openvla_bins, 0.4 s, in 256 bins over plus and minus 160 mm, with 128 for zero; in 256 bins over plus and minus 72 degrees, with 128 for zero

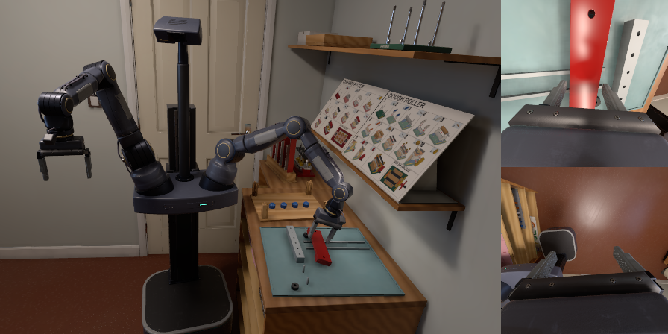R -576 26 979, -7 93 37, -95 5 -29, 110. L 285 292 1284, -33 88 35, -95 -30 -12, 69. Base. Camera 772, 7 -93 -37

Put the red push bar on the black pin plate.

128 128 128 128 128 128 255 125 135 130 128 128 128 114 128 128 128
